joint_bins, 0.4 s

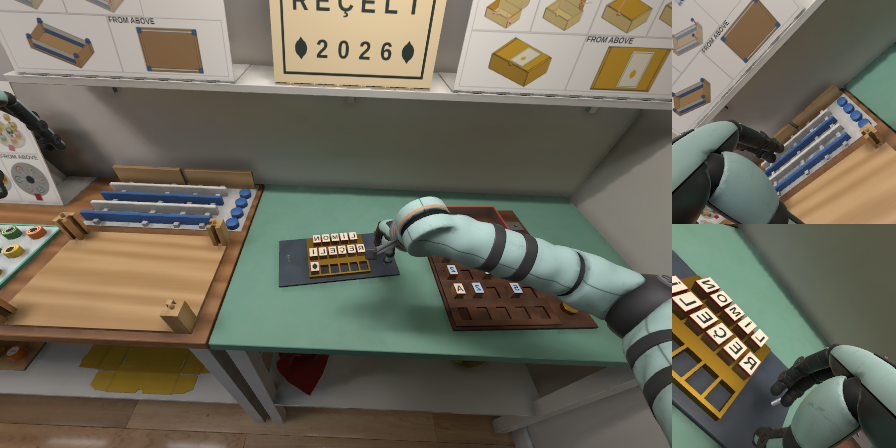R joints 61 56 -49 114 68 -97 96, 563 -174 55, 0 0 -100, 100 -2 0, 30, tips 13 19 104, 20 61 105, 5 61 106. L joints 104 94 -61 112 119 -97 75, 523 304 328, 0 0 -100, -100 0 0, 81, tips 13 10 103, 18 -89 104, 3 -90 105. Torso joints 187. Base. Camera 207 -11 509, 70 -11 -70, -13 -99 3

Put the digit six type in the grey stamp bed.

101 171 148 129 130 170 94 95 128 128 128 128 128 128 128 128 128 128 128 128 128 128 128 128 255 128 128 128 128 128 128 128 128 128 128 128 128 128
